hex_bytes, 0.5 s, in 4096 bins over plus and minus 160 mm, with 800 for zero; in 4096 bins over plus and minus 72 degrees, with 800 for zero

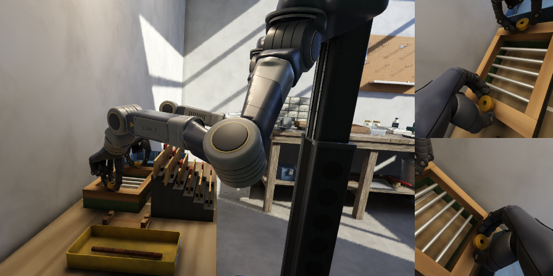R -247 286 820, 0 100 1, -100 0 -7, 31, tips 15 24 124, 24 70 125, 6 70 125, -10 41 61, -22 40 54. L -262 288 620, 1 100 0, 75 -1 -66, 33, tips 15 -24 124, 24 -72 126, 6 -71 125, -10 -40 61, -22 -40 55. Base. Camera 369, 1 21 98, 100 -7 0

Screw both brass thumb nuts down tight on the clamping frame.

8018067F87FF8001FBAA08008008008008008008008008008017FE81A7FC80182080A7F87F08038051F7A938008008008008128008008008008008078177FB7FB80E800800800
